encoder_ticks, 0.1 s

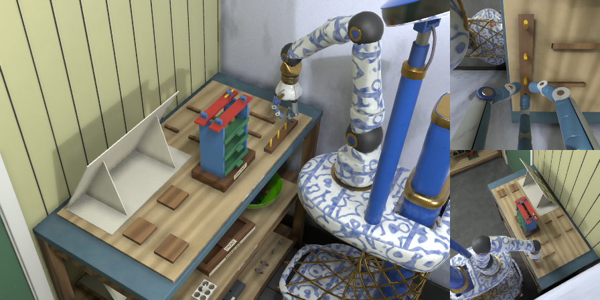R joints 24 6 7 129 -1 46 14, 371 -96 97, -1 0 -100, 87 -49 -1, 16, tips 0 -16 146, 14 8 147, -14 8 147. Torso joints 499. Base. Camera -275 1302 1290, 41 -63 -67, -84 -55 0
2321,2119,2131,3511,2033,2568,2204,16,0,-16,146,14,8,147,-14,8,147,499,0,0,2048

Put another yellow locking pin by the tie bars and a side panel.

2321,2123,2130,3511,2032,2564,2204,17,0,-17,146,15,8,147,-14,8,147,499,0,0,2048
